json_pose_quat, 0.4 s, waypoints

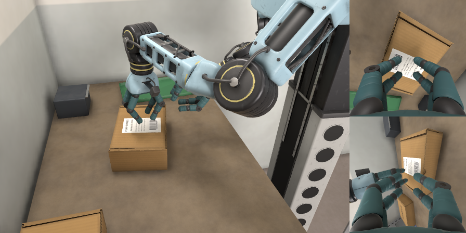R 328 17 164, 84 -5 -55, -54 3 -84, 23, tips 18 -20 131, 19 19 131, -19 20 131, -19 -20 131. L 431 37 132, 4 0 -100, 92 39 3, 23, tips 18 19 131, 19 -20 131, -19 -20 131, -19 19 131. Base. Camera 393 693 554, -7 -83 -55, -100 8 -1
{"right": {"position": [0.328, 0.017, 0.164], "rotation": [0.326, -0.603, 0.640, -0.348], "gripper": 0.023, "thumb": [0.018, -0.020, 0.131], "index": [0.019, 0.019, 0.131], "middle": [-0.019, 0.020, 0.131], "ring": [-0.019, -0.020, 0.131]}, "left": {"position": [0.431, 0.037, 0.132], "rotation": [0.018, 0.550, 0.835, 0.009], "gripper": 0.023, "thumb": [0.018, 0.019, 0.131], "index": [0.019, -0.020, 0.131], "middle": [-0.019, -0.020, 0.131], "ring": [-0.019, 0.019, 0.131]}, "base": [0.000, 0.000, 0.000]}

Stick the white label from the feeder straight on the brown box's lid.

{"right": {"position": [0.328, 0.018, 0.164], "middle": [-0.019, 0.019, 0.131]}, "left": {"position": [0.451, 0.129, 0.166], "rotation": [0.029, 0.550, 0.835, 0.018], "gripper": 0.024, "thumb": [0.018, 0.020, 0.131], "ring": [-0.019, 0.020, 0.131]}}
